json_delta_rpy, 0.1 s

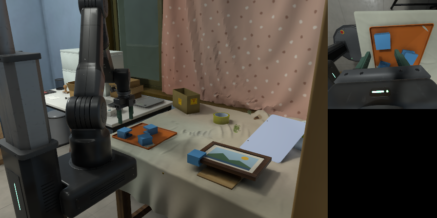R 420 196 106, 0 -1 -100, 100 5 0, 70. Base. Camera -461 -758 572, 74 59 -31, 62 -79 -2

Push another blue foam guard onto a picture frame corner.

{"arm": {"position": {"x": -0.4, "y": 2.5, "z": -5.8}}}
